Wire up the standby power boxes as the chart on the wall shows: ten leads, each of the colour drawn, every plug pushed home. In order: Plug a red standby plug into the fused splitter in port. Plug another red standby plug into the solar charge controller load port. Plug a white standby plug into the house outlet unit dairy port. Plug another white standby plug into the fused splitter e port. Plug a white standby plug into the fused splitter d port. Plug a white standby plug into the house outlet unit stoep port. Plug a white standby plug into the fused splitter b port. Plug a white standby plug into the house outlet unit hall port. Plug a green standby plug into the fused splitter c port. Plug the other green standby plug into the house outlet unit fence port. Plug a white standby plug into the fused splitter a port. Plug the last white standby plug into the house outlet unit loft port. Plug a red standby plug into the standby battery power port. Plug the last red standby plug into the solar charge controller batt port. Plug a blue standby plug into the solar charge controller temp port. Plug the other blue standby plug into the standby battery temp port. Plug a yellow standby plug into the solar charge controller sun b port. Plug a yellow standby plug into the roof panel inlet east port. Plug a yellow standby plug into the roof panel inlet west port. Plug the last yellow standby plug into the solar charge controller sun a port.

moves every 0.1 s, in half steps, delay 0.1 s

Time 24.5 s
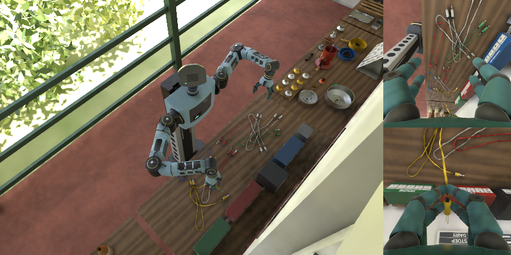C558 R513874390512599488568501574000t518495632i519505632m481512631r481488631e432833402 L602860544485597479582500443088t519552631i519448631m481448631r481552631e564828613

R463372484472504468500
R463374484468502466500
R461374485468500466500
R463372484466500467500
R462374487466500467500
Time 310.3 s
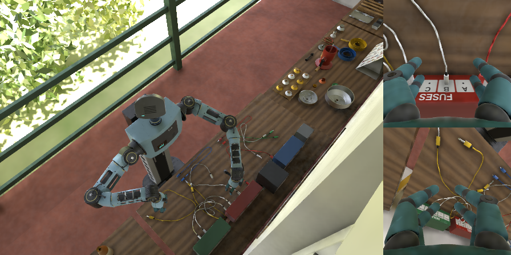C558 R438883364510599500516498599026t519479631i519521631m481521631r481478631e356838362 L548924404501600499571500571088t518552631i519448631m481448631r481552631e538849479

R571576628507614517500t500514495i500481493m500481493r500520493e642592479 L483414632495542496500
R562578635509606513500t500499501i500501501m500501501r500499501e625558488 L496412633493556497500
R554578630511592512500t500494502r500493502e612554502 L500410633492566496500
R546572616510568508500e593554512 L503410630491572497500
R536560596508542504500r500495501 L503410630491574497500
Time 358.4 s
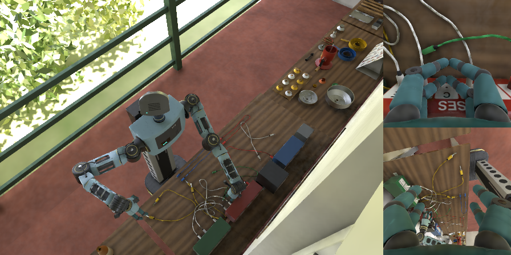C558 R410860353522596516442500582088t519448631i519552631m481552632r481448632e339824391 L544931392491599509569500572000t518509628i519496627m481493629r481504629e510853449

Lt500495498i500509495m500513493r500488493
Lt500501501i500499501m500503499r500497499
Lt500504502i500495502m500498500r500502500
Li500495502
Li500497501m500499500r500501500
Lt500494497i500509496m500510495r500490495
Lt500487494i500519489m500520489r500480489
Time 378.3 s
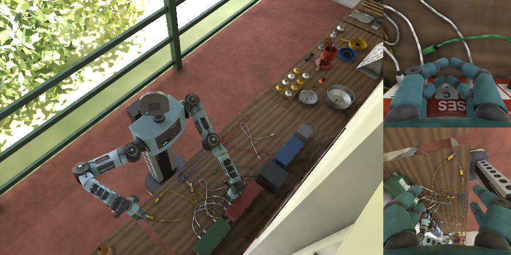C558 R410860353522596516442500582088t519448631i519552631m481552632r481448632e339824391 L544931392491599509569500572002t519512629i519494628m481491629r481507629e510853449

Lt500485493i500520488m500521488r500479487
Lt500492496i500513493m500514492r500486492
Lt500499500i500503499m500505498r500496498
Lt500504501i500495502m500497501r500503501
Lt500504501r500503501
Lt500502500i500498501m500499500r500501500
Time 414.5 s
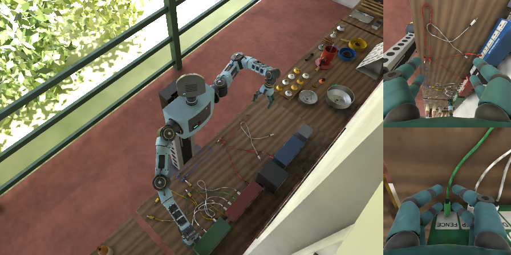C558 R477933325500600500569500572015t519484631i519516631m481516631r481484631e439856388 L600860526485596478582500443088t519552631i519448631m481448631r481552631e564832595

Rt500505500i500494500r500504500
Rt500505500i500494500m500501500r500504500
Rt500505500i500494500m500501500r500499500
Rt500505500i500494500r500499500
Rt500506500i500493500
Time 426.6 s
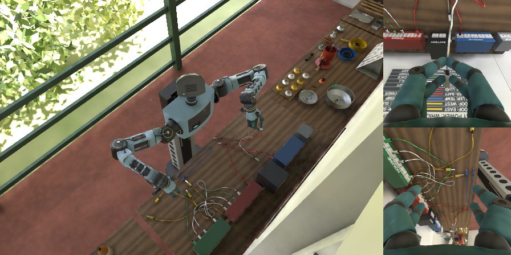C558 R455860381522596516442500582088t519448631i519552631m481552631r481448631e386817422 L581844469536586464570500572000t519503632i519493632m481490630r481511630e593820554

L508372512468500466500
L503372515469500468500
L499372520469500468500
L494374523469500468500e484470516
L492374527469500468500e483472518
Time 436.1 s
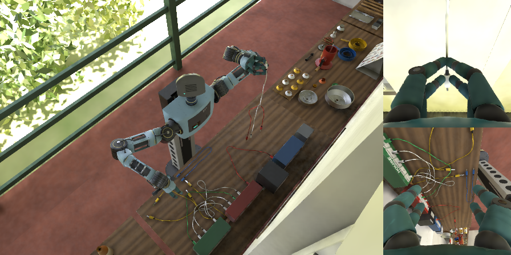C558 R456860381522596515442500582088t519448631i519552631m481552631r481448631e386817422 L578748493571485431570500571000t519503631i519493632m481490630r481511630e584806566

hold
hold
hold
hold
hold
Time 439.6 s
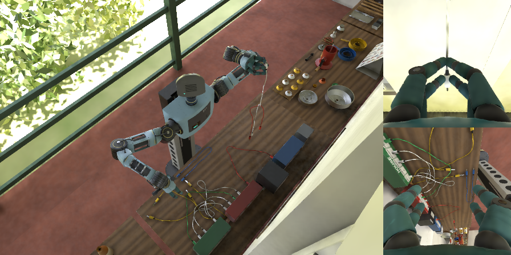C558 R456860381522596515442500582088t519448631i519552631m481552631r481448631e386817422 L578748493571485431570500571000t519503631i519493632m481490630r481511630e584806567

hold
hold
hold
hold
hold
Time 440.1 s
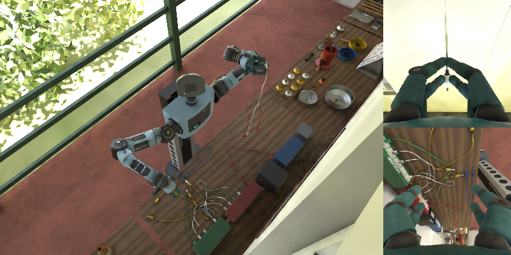C558 R456860381522596515442500582088t519448631i519552631m481552631r481448631e386817422 L578748493571485431570500571000t519503631i519493632m481490630r481511630e584806567

hold
hold
hold
hold
hold
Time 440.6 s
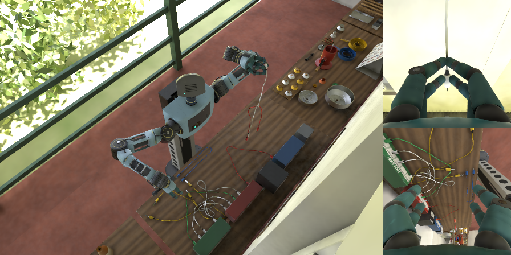C558 R456860381522596515442500582088t519448631i519552631m481552631r481448631e386817422 L578748493571485431570500571000t519503631i519493632m481490630r481511630e584806566

hold
hold
hold
hold
hold
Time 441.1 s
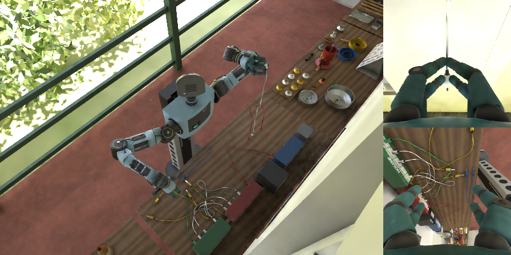C558 R456860381522596515442500582088t519448631i519552631m481552631r481448631e386817422 L578748493571485431570500571000t519503631i519493632m481490630r481511630e584806566

hold
hold
hold
hold
hold
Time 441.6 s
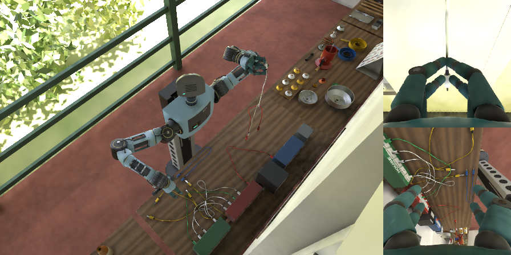C558 R456860381522596515442500582088t519448631i519552631m481552631r481448631e386817422 L578748493571485431570500571000t519503631i519493632m481490630r481511630e584806567

hold
hold
hold
hold
hold
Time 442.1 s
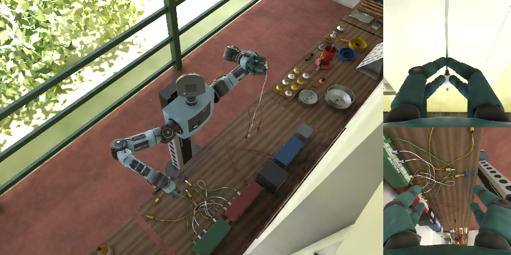C558 R456860381522596515442500582088t519448631i519552631m481552631r481448631e386817422 L578748493571485431570500571000t519503631i519493632m481490630r481511630e584806566

hold
hold
hold
hold
hold
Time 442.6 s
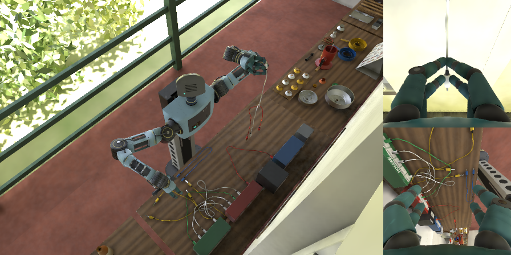C558 R456860381522596515442500582088t519448631i519552631m481552631r481448631e386817422 L578748493571485431570500571000t519503631i519493632m481490630r481511630e584806566

hold
hold
hold
hold
hold
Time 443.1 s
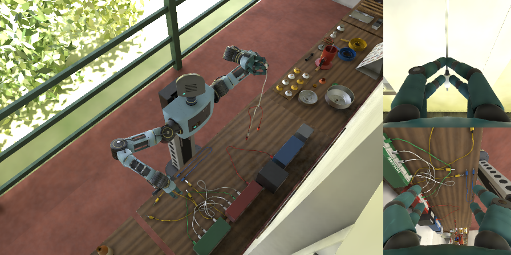C558 R456860381522596515442500582088t519448631i519552631m481552631r481448631e386817422 L578748493571485431570500571000t519503631i519493632m481490630r481511630e584806566

hold
hold
hold
hold
hold
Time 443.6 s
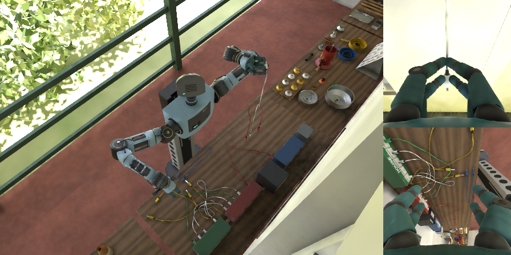C558 R456860381522596515442500582088t519448631i519552631m481552631r481448631e386817422 L578748493571485431570500571000t519503631i519493632m481490630r481511630e584806566

hold
hold
hold
hold
hold
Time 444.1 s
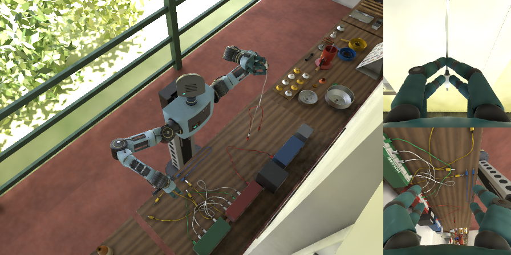C558 R456860381522596515442500582088t519448631i519552631m481552631r481448631e386817422 L578748493571485431570500571000t519503631i519493632m481490630r481511630e584806566

hold
hold
hold
hold
hold
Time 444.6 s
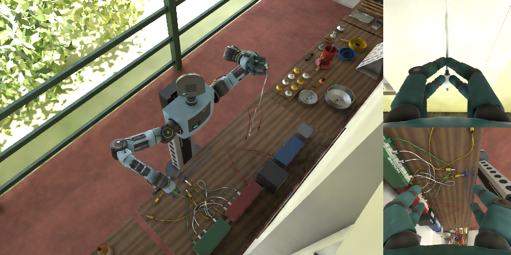C558 R456860381522596515442500582088t519448631i519552631m481552631r481448631e386817422 L578748493571485431570500571000t519503631i519493632m481490630r481511630e584806566

hold
hold
hold
hold
hold
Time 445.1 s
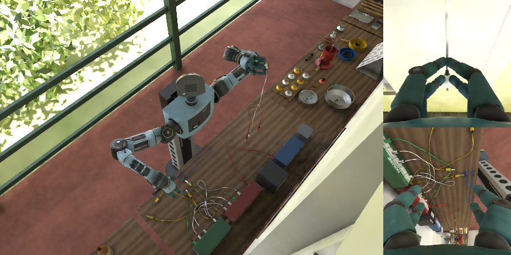C558 R456860381522596515442500582088t519448631i519552631m481552631r481448631e386817422 L578748493571485431570500571000t519503631i519493632m481490630r481511630e584806566

hold
hold
hold
hold
hold
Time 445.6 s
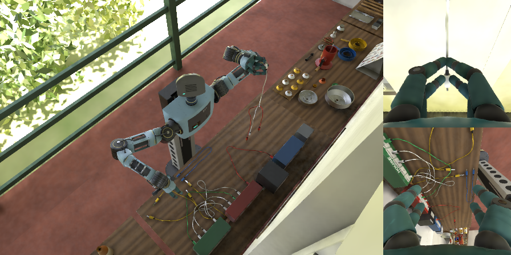C558 R456860381522596515442500582088t519448631i519552631m481552631r481448631e386817422 L578748493571485431570500571000t519503631i519493632m481490630r481511630e584806566

hold
hold
hold
hold
hold
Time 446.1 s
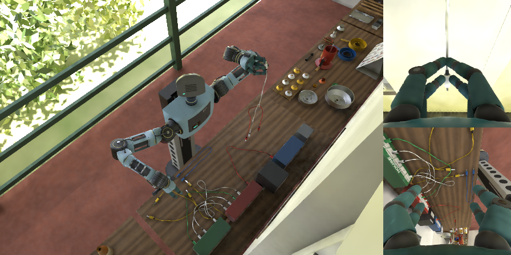C558 R456860381522596515442500582088t519448631i519552631m481552631r481448631e386817422 L578748493571485431570500571000t519503631i519493632m481490630r481511630e584806566

hold
hold
hold
hold
L512500507
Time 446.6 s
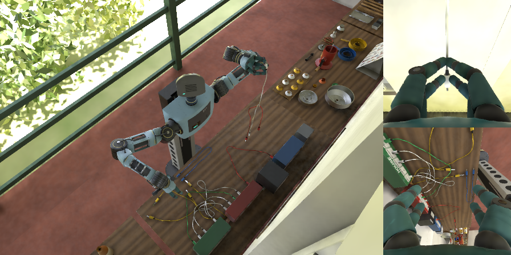C558 R456860381522596515442500582088t519448631i519552631m481552631r481448631e386817422 L578748493571485431570500571000t519503631i519493632m481490630r481511630e584806566

L528500513
L552502520
L574504527
L598506535503500501500
L616508540506500501500
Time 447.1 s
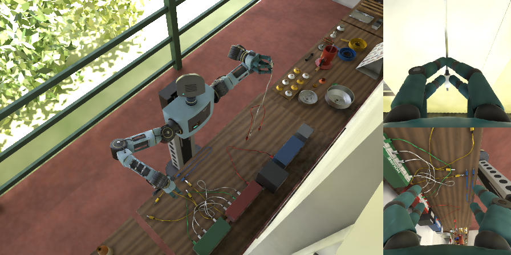C558 R455860381522596516442500582088t519448631i519552631m481552631r481448631e386817422 L587748496571485431570500571000t519503631i519493632m481490630r481511630e584811570

L626510543507498503500
L627516545508498504500
L614538541515498512500
L598564535525500519500
L568594526535500530500
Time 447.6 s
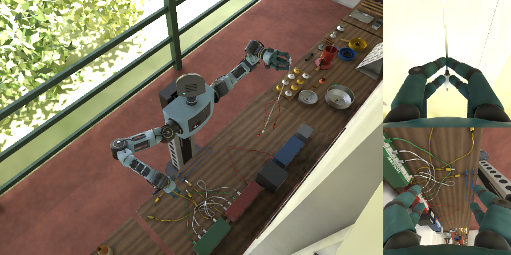C558 R456860381522596516442500582088t519448631i519552631m481552631r481448631e386817422 L612753503571493430570498571000t519503631i519493632m481490630r481511630e581822579

L539614515539500536500
L511624498541500540500
L491626482541500540500
L469620465536500536500
L452610450530500530500
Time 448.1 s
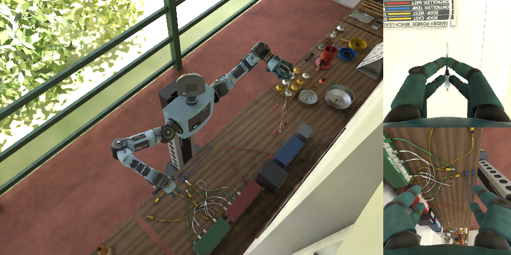C558 R456860381522596515442500582088t519448631i519552631m481552631r481448631e386817422 L617777504568529433571497570000t519503631i519493632m481490630r481511630e579825582

L440602439527500525500
L431596433524500525500
L430596431523500523500
L428596433523500523500e525478462
L430600439524500525500
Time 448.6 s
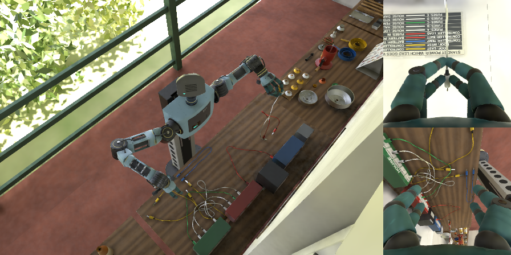C558 R456860381522596515442500582088t519448631i519552631m481552631r481448631e386817422 L605798491561552440571497570000t519503631i519493632m481490630r481511630e582824578

L433602446525500527500
L434608453526500528500
L436612459529502529500
L438614462529502529500
L438616465530502530500
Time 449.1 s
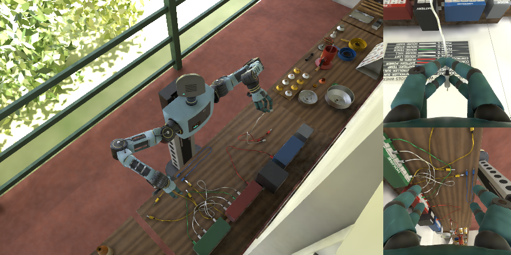C558 R456860381522596515442500582088t519448631i519552631m481552631r481448631e386817422 L592821480550572452571497570000t519503631i519493632m481490630r481511630e587820569

L438616465528500532500
L436616466530500533500e524496436
L434614467531500532500
L434614467531502532500
L434614470531502532500
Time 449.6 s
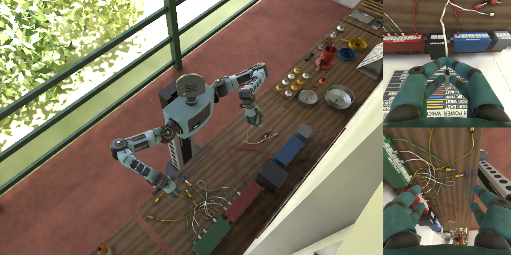C558 R456860381522596515442500582088t519448631i519552631m481552631r481448631e386817422 L578845473533589469572498569000t519503631i519493632m481490630r481511630e593819556

L434614470530500533500
L432614471528500532500
L432614471527500530500
L429614470524500525500e506534416
L429614470520500523500e501538420
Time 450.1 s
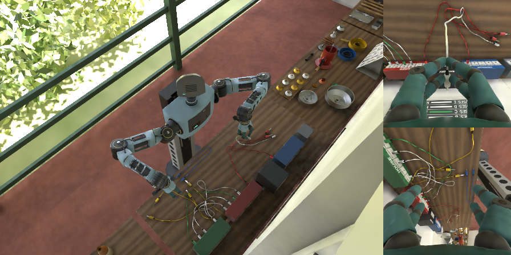C558 R456860381522596515442500582088t519448631i519552631m481552631r481448631e386817422 L565869466512599490572499569000t519503631i519493632m481490630r481511630e596824539

L429614470519500521500
L429614470516502520500
L428614471514502517500
L429614470508500512500
L433614465
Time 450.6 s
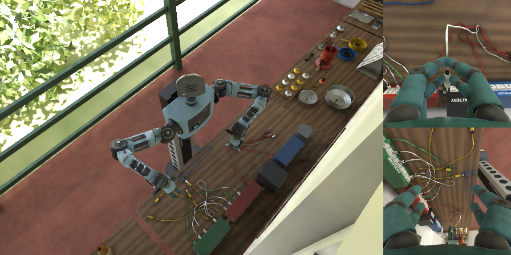C558 R455860381522596515442500582088t519448631i519552631m481552631r481448631e386817422 L550893460498600503573499569000t519503631i519493632m481490630r481511630e596833522

L441610455499500503500
L463598431e463546424
L487582410
L510566390
L526554381
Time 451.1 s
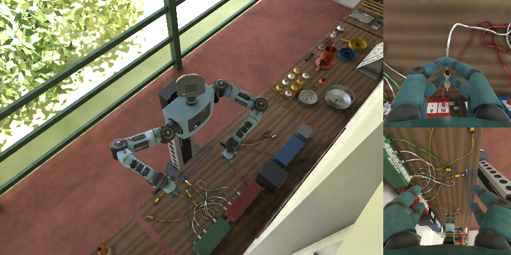C558 R455860381522596515442500582088t519448631i519552631m481552631r481448631e386817422 L541913447496600506573499569000t519503631i519493632m481490630r481511630e589844506

L536548377
L541546378
L547548387
L550548399
L550546420
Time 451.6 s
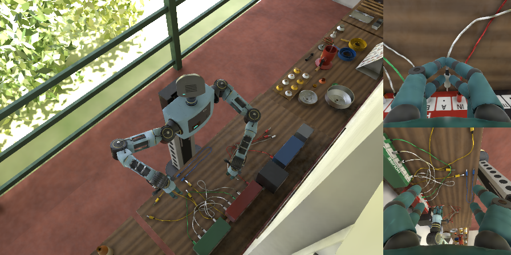C558 R455860381522596515442500582088t519448631i519552631m481552631r481448631e386817422 L548924423496600506573499569000t519503631i519493632m481490630r481511630e577850491

L546540440
L538530460
L529518475
L518510488
hold
